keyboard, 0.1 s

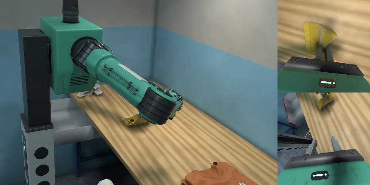R 120 689 1371, -30 77 56, 95 22 20, 50. L 67 826 1696, -9 98 18, 44 20 -88, 10. Base. Camera 1696, 2 37 93, 100 -6 0

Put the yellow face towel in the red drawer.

L> a2 r7 w5 k1 x5
